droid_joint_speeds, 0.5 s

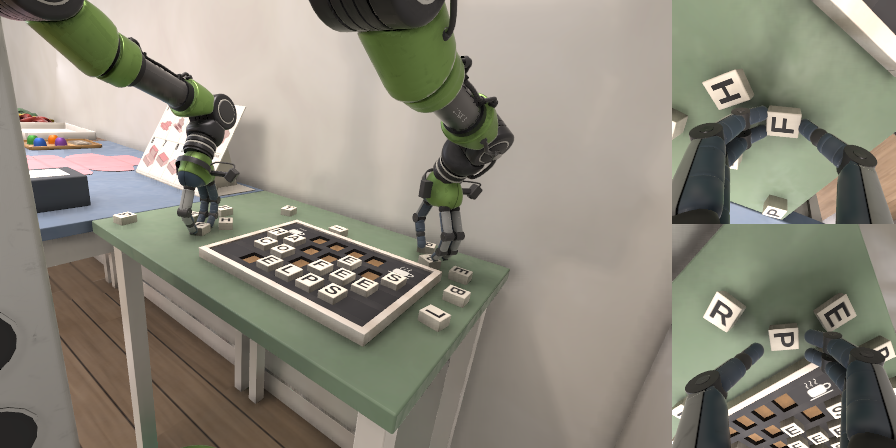R joints -2 10 62 41 -60 98, 522 -141 42, -1 -1 -100, -39 -92 1, 44, tips 0 -31 146, 12 30 146, -12 30 147. L joints 17 -20 89 12 -106 18, 230 245 23, 1 1 -100, -81 -58 -2, 31, tips 0 24 145, 12 -25 146, -12 -25 146. Torso joints 830. Base. Camera -89 -453 296, 69 65 -32, 71 -70 9

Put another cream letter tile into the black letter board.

[0.00, 0.00, 0.00, 0.00, 0.00, 0.00, 0.65, 0.000, 0.000, 0.000, 0.000, 0.000, 0.000, 0.000, 0.000, 0.000, -0.16, -0.08, 0.30, 0.09, -0.20, 0.13, 0.87, 0.000, 0.002, 0.002, 0.000, 0.002, 0.001, 0.000, 0.000, 0.000, 0.000, 0.000, 0.000, 0.000]
